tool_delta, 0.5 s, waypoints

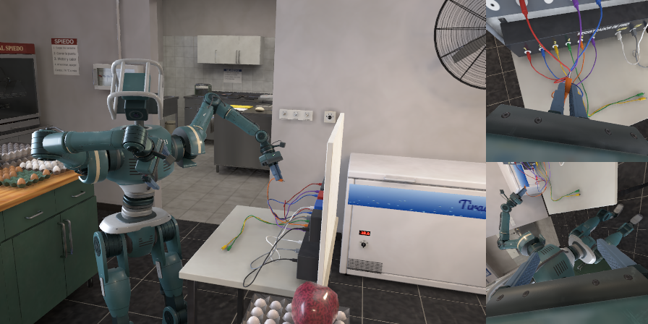R -256 359 1317, 18 62 76, -18 78 -60, 110. L 180 551 1921, 38 85 -36, -69 0 -73, 11. Base. Camera 771, 1 24 97, 100 -2 0

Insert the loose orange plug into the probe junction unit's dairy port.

R500500500 L606457573529501455489 B500500500
